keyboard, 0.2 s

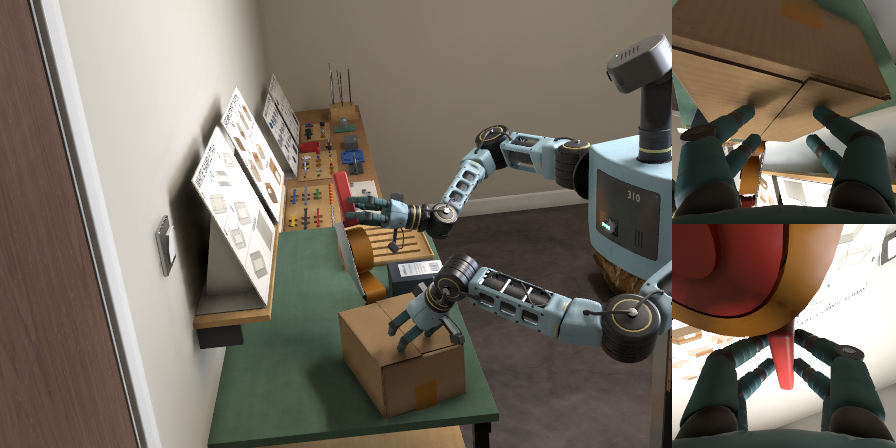R -33 643 1706, -96 -28 -7, 20 -47 -86, 16, tips 18 -16 130, 19 16 130, -19 16 130, -19 -16 131. L 68 806 1390, -40 77 50, -78 0 -63, 60, tips 18 38 131, 19 -38 130, -19 -34 131, -19 34 131. Base. Camera 1756, -4 37 93, 99 11 0

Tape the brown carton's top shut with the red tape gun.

R> d9 r11 s25 i8 j3 x15 L> x1 thumb 0 1 0 index 0 -1 0 middle 0 -1 1 ring 0 2 0
